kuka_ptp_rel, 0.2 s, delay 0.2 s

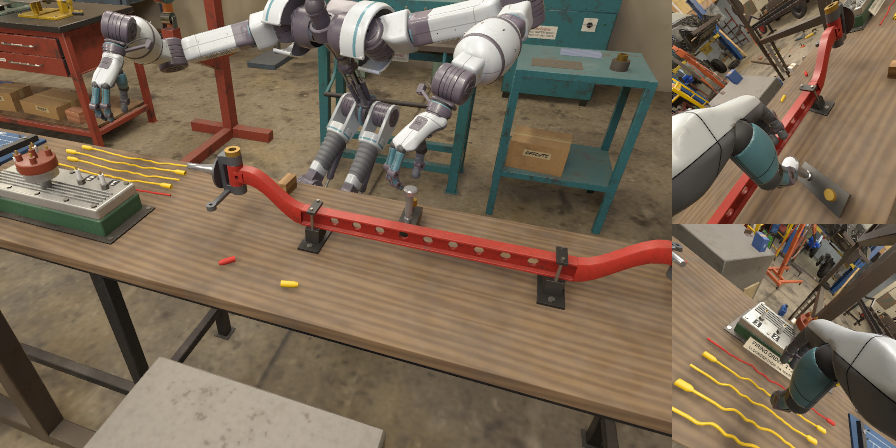R joints 99 48 -47 100 62 -83 17, 826 -255 1023, 3 -6 -100, 93 37 0, 55, tips 21 21 153, 30 96 155, 6 96 154. L joints 69 112 -48 110 114 -38 -16, 552 636 976, 1 0 -100, -98 22 -1, 54, tips 21 -21 153, 30 -96 154, 6 -95 155. Torso joints 358. Base. Camera 1494 1160 1578, -64 -51 -58, -62 78 -1

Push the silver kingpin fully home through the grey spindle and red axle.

R: PTP_REL {A1 0.02, A2 0.01, A3 0.00, A4 0.10, A5 -0.02, A6 -0.05, A7 0.07}
L: PTP_REL {A1 0.11, A2 0.04, A3 -0.19, A4 -0.01, A5 0.12, A6 0.07, A7 -0.17}
L: GRIP(54.4)
